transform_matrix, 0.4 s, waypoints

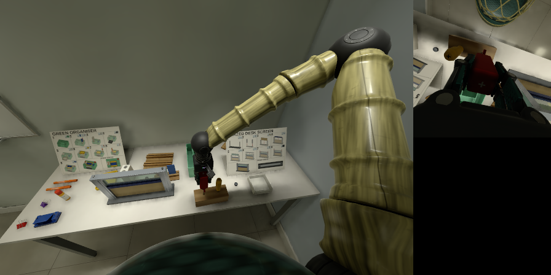R 498 -48 241, 0 0 -100, -3 100 0, 42. Base. Camera 133 -12 825, 74 -10 -66, -14 -99 0
matrix: -0.999 -0.035 0.000 0.498 -0.035 0.999 0.002 -0.048 0.000 0.002 -1.000 0.241; gripper: 0.042
base: 0.000 0.000 0.000

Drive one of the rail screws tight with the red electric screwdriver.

matrix: -1.000 -0.025 -0.001 0.512 -0.025 1.000 -0.001 -0.019 0.001 -0.001 -1.000 0.321; gripper: 0.032
base: 0.000 0.000 -0.001
